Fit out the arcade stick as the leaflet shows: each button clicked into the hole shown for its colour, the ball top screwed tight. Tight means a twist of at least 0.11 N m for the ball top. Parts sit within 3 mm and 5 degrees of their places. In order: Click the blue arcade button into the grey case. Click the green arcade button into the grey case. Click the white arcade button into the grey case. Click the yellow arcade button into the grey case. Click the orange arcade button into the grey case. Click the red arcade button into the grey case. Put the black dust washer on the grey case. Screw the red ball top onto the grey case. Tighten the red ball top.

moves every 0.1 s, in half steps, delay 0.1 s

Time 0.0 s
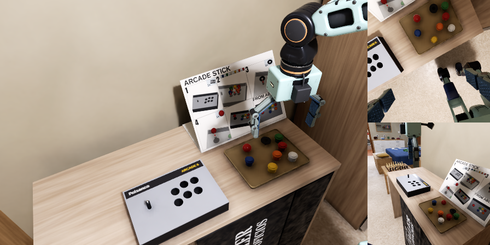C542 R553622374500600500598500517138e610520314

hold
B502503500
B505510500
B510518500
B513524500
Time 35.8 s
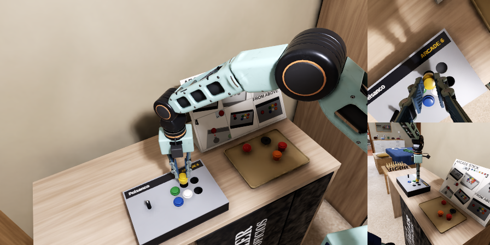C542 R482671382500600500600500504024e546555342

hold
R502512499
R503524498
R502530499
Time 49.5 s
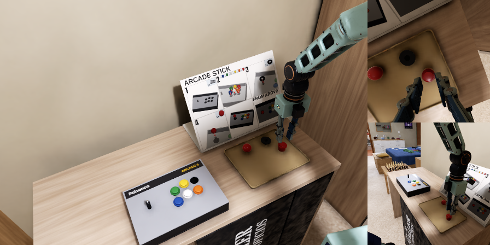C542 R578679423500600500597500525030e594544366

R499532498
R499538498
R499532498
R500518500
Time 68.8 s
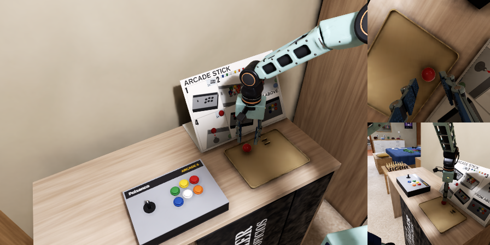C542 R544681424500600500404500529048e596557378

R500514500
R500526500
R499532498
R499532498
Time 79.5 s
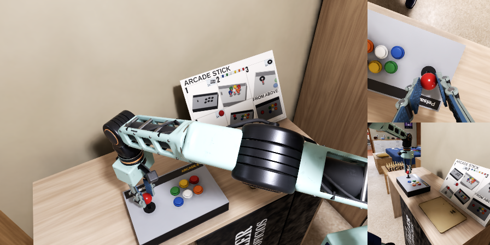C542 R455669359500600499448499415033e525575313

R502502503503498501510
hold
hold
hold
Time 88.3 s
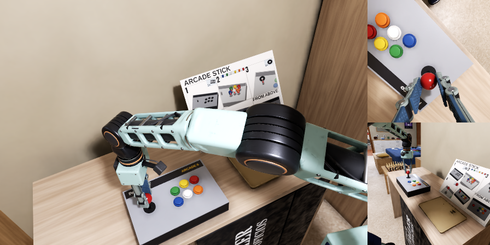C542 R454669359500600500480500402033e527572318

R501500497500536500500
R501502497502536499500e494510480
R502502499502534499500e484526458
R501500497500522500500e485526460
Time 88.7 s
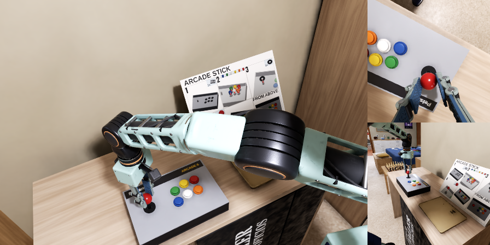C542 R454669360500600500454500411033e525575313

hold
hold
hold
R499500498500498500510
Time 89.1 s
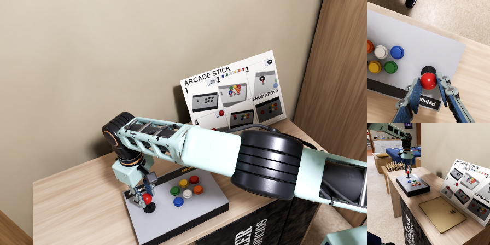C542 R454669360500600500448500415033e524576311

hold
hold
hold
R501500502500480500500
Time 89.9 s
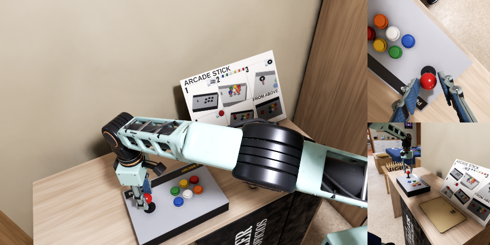C542 R454669359500600500498500400043e525575313

R500500500500388500500
R500498500500390500500
R500500500498390501500e506492513
R500500500498392501500
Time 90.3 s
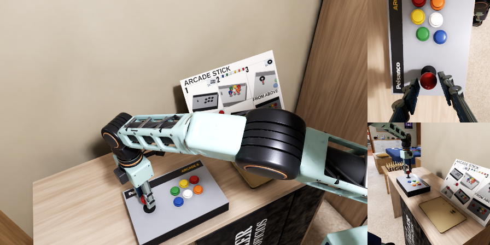C542 R454669359500600500579500439043e527572317

R500500500500390500500
R500498500500390500500
R500500500499390498500
R500500500499390498500
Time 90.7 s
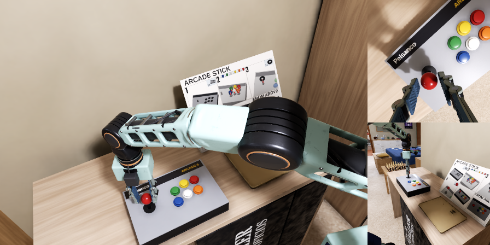C542 R454669359500600500598500518043e528570322

R500500500500390500500
R500500500498390501500
R502500499498390501500
R501500502500388500500
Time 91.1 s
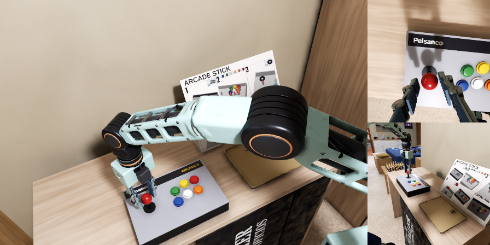C542 R454669359500600500554500584043e530569326

R500498500500388500500
R499500498499390498500e504502517
R500500500499390498500
R500502500498390501500
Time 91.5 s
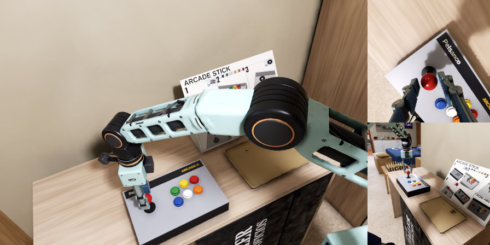C542 R454669359500600500484500599043e531568330

R501500502498390501500
R500500500500390500500
R499500498500388500500
R500500500500390500500
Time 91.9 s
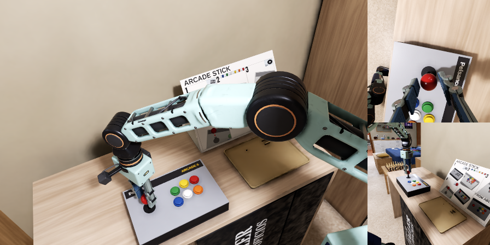C542 R454669359500600500411500545043e533569336

R500500500500392500500
R502500499500390500500e506502515
R500500500497390499500
R500498500497390499500
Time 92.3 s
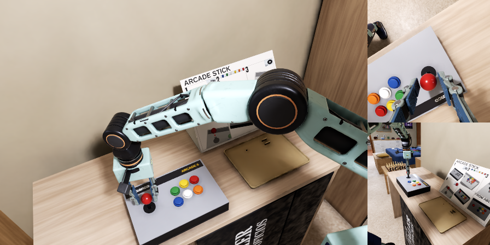C542 R454669359500600500406500465043e535570340

R499500503500390500500
R500500500500404500500
R501500497500432500500
R500500500498454501500
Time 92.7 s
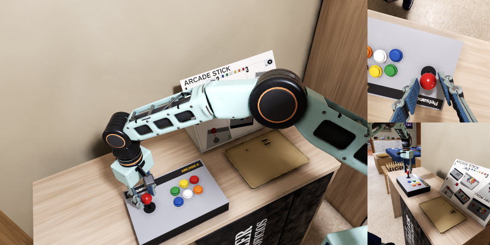C542 R454669359500600500450501413043e536571344

R500500500498462501500
R500500500500462500500
R501502497500462500500e509514528
R500500500500474500500e512524540
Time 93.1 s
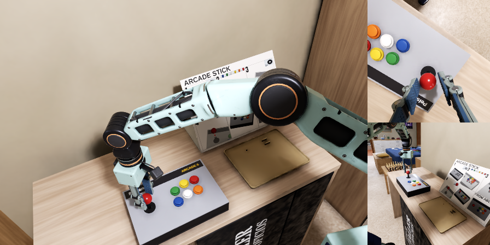C542 R454669359500600500477500403043e537573347

R501500504500490500500
hold
R499500498
R499500498500500500482
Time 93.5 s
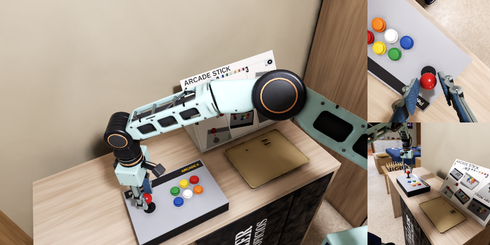C542 R454669359500600500482500402043e538574350

R500500500
hold
hold
hold
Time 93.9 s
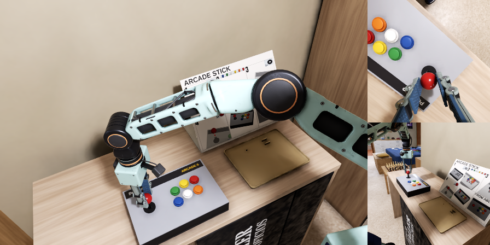C542 R454669360500600500482501402033e538575350

R499500498498528501500
R499500498500574500500
R499500498500602500500
R499500498500610500500
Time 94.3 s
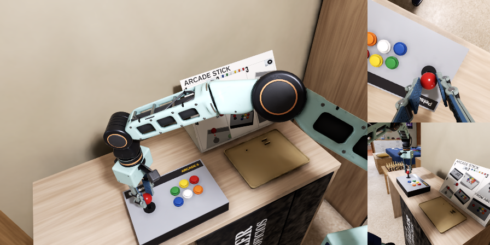C542 R454669360500600500449500414033e538574349

R499500498500610500500
R499500498500610500500
R499500498500610500500
R498500497500612500500
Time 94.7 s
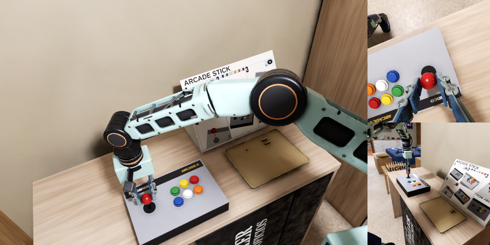C542 R455669360500600499401500490033e536571344

R498500497502610499500
R498500497502610499500
R498500497502610499500
R498500497500610500500
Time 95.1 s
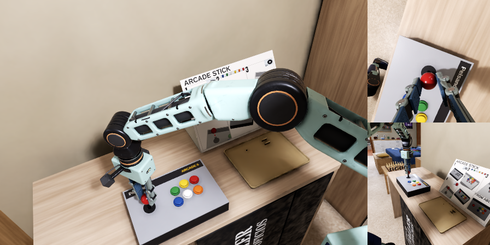C542 R455669360500600500426500567033e535570340

R498500497500610500500
R496500498500610500500
R496500498501612502500
R497500499503610501500
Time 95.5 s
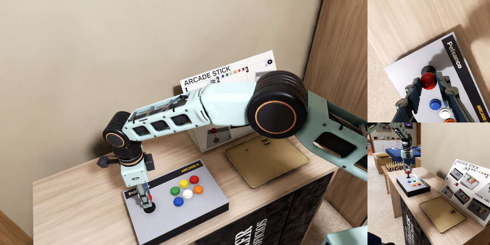C542 R455669360500600500489500599033e534569337

R497500499502610499500
R497500499502610499500
R497500499503610501500
R497500499503610501500
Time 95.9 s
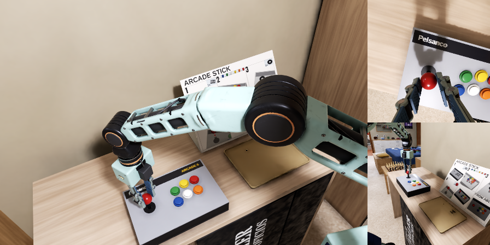C542 R455669359500600499573500568033e532569331

R497500499503610501500
R497500499502610499500
R498500501502610499500
R498500501502612499500
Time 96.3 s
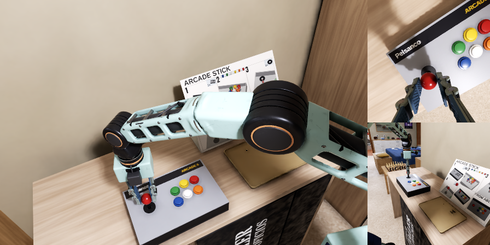C542 R455669359500600499600500492033e530569327

R498500501502610499500
R498500501502610499500
R500500500502612499500
R500500500502610499500
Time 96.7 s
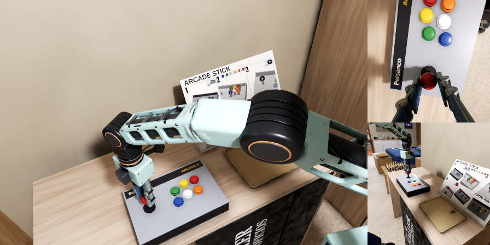C542 R454669359500600500561500421033e529570322

R500500500500610500500
R500500500500610500500
R500500500502592499500
R500500500502562499500
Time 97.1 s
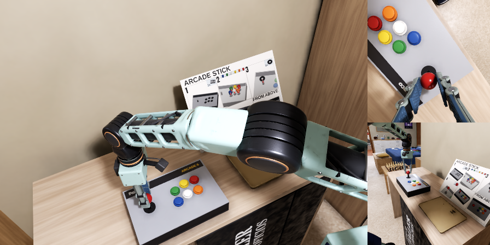C542 R454669359500600500488500401033e527572318

R500500500500542500500
R500500500500538500500
R500500500500536500500e494508487
R502502499500536500500e483522468
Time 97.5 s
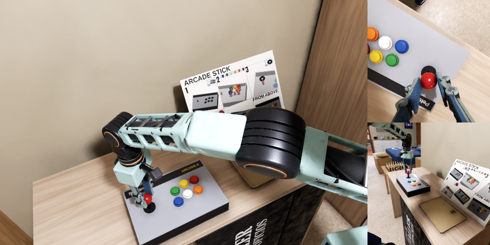C542 R454669360500600500459500409033e526573316

R500500500502526499500e483528461
hold
R499500498500502500500
hold
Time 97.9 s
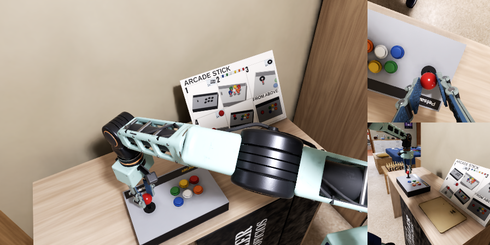C542 R454669360500600500448500414033e524576312

hold
hold
R500500500500500500510
hold
R500500500
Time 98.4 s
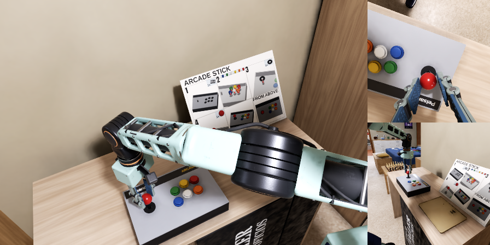C542 R454669359500600500448500414043e524576312

hold
R500500500500490500500
R500500500500450500500
R501500502500410500500
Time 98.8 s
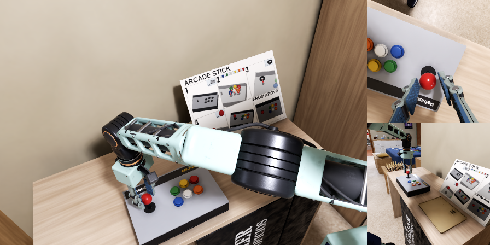C542 R454669359500600500463500407043e524576312

R501500502500392500500e505492511
R501500502500390500500
R499500498500390500500
R500498500500390500500
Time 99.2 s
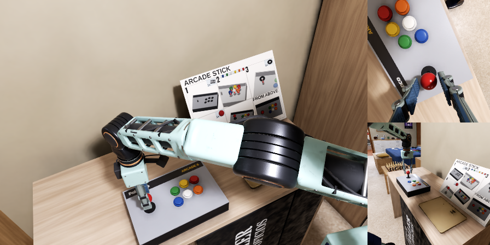C542 R454669359500600500542500409043e526573315

R500500500498390501500
R500500500497388499500
R501500502500388500500
R500498500500390500500
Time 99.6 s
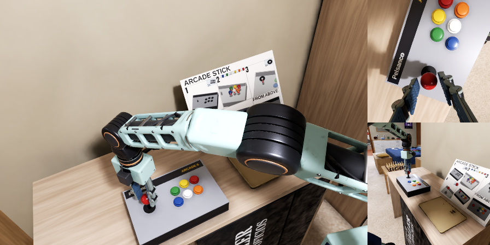C542 R454669360500600500596500471043e528571320

R501500497500392500500e503494515
R500500500500390500500
R500500500497390499500
R500498500497390499500
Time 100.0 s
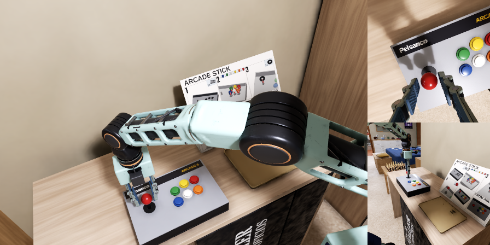C542 R454669359500600500591500541043e529570322

R500500500500390500500
R500500500500390500500
R500500500500390500500e506498515
R501502502498390501500
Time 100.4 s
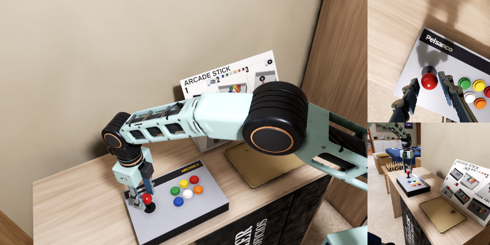C542 R454669359500600500521500598043e531569328

R500500500500390500500
R500500500500390500500
R499500498499390498500
R500500500499390498500
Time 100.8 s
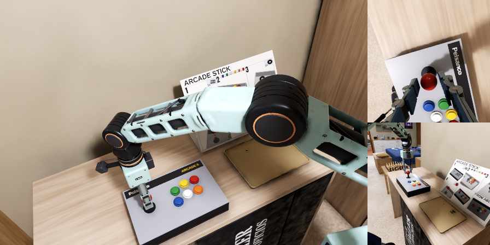C542 R454669359500600500442500582043e532569333

R500500500498390501500
R500500500498390501500
R500498500500390500500
R500500500500390500500e505502514
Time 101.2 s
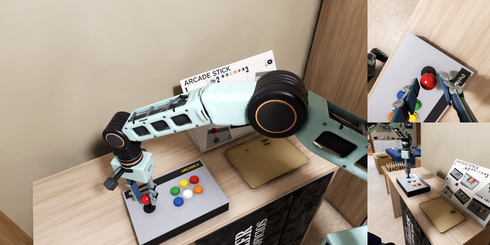C542 R454669359500600500401500512043e534569338

R500500500500390500500
R500500500498390501500
R500500500498392501500
R500500500500398500500
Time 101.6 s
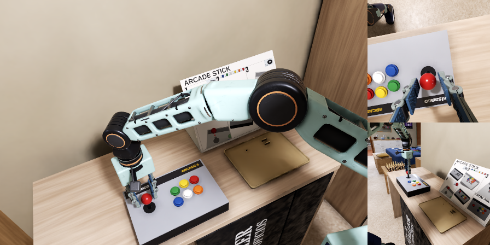C542 R454669360500600500418500443043e535570341

R500500500500424500500
R500500500500448500500
R501500502500460500500
R502500499500464500500
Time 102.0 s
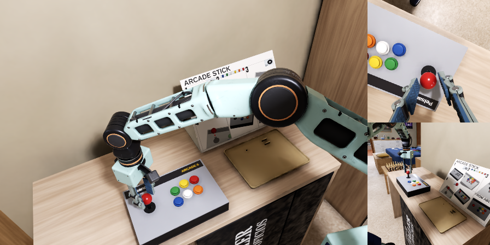C542 R454669360500600500461500408043e536571344

R501502497499462498500e508514523
R499500498499468498500e510528539
R498500504500484500500
hold
